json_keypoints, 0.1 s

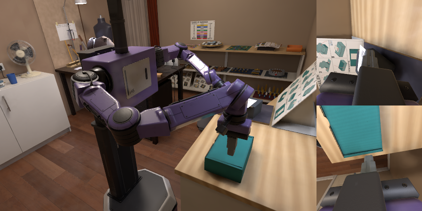R 591 -115 127, 2 0 -100, 100 -2 2, 0. L 521 334 94, 80 -22 -56, -54 15 -83, 0. Base. Camera 677 -674 573, -50 75 -44, 85 53 -7
{"right": {"points": [588.7, -115.2, 247.4, 580.7, -114.8, 127.3, 600.7, -115.2, 127.6]}, "left": {"points": [425.4, 360.8, 160.9, 516.1, 336.0, 85.5, 526.8, 333.0, 102.2]}, "base": [0.0, 0.0, 0.000]}

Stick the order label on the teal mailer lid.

{"right": {"points": [590.2, -115.8, 246.3, 582.0, -115.5, 126.2, 602.1, -115.8, 126.5]}, "left": {"points": [427.7, 361.4, 168.9, 518.1, 336.5, 93.4, 528.9, 333.5, 110.0]}, "base": [0.1, 0.0, -0.001]}
